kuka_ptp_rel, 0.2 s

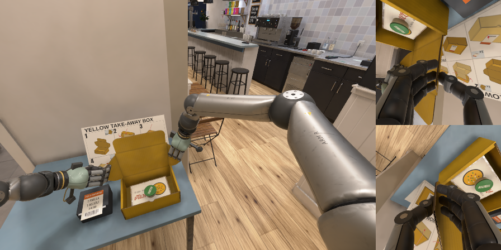R joints 98 33 -109 79 -60 5 2, 680 -183 182, 25 17 -95, -72 69 -7, 0, tips 0 -8 144, 23 5 146, 0 7 146, -23 9 146. L joints 66 53 -79 92 -28 7 -20, 678 129 199, 47 -70 -53, 82 58 -3, 0, tips 0 7 141, 23 -9 145, 0 -9 145, -23 -9 145. Torso joints 786. Base. Camera 136 -31 733, 77 -29 -56, -35 -94 0

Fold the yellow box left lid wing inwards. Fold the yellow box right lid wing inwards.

R: PTP_REL {A1 -0.59, A2 -0.46, A3 1.40, A4 1.06, A5 -1.84, A6 -2.27, A7 7.84}
L: PTP_REL {A1 -2.13, A2 0.89, A3 1.07, A4 4.45, A5 2.24, A6 -6.88, A7 4.64}
